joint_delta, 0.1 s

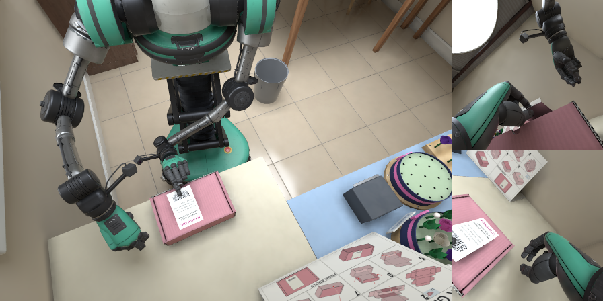R joints 46 39 -29 94 53 -73 -2, 587 -206 892, 0 1 -100, 87 49 0, 11, tips 15 34 124, 24 60 126, 6 60 125, -10 40 66, -21 39 60. L joints 33 -9 -82 59 90 99 -68, 478 -94 853, 95 24 -18, -15 -15 -98, 0, tips 15 -44 124, 16 -54 125, 6 -46 63, -10 -43 56, -22 -42 51. Torso joints 242. Base. Camera 715 7 1605, -43 8 -90, 17 99 1

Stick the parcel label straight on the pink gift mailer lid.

R529467467481514480449500t500500501i499499499m500500500r499500499l500500500 L500502501502501499500500t503480491i504522490m500501501r500501500l501500500 B500500500
